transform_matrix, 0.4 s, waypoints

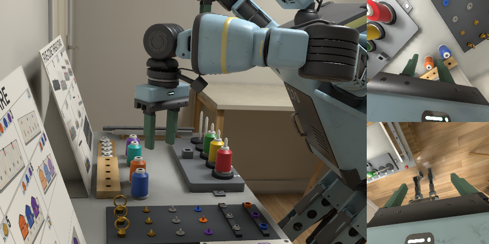R 406 -148 336, 0 0 -100, 0 -100 0, 110. L 544 405 109, 0 -1 -100, 75 66 -1, 48. Base. Camera 573 1288 383, -8 -96 -25, -100 7 7
right matrix: 1.000 -0.001 0.001 0.406 -0.001 -1.000 0.001 -0.148 0.001 -0.001 -1.000 0.336; gripper: 0.110
left matrix: -0.664 0.748 0.000 0.544 0.748 0.664 -0.007 0.405 -0.005 -0.005 -1.000 0.109; gripper: 0.048
base: 0.000 0.000 0.000

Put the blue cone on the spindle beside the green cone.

right matrix: 1.000 -0.001 0.000 0.406 -0.001 -1.000 0.001 -0.148 0.000 -0.001 -1.000 0.336
left matrix: -0.664 0.748 -0.003 0.582 0.748 0.664 0.001 0.450 0.003 -0.002 -1.000 0.096
